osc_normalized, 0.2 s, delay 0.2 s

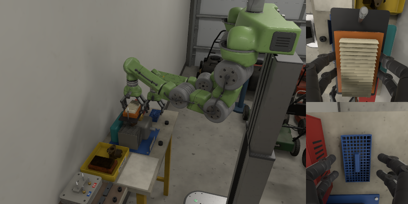R 496 -241 910, 0 0 -100, -100 0 0, 80, tips 19 -48 147, 18 48 147, -18 48 147, -18 -47 147. L 549 7 1069, 0 0 -100, 100 1 0, 72, tips 18 45 147, 18 -43 146, -18 -43 147, -18 45 147. Base. Camera 156 1040 1771, 23 -83 -51, -96 -27 0

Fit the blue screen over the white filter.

[0.002, 0.000, -0.065, 0.000, 0.000, 0.000, -0.26, 0.000, 0.007, 0.000, 0.000, 0.000, 0.000, 0.000, 0.000, 0.000, 0.000, 0.000, 0.000, 0.000, 0.000, 0.000, 0.000, 0.000, 0.000, 0.09, 0.000, 0.000, 0.000, 0.000, 0.000, 0.000, 0.000, 0.000, -0.006, 0.000, -0.001, -0.006, 0.000, 0.000, 0.000]
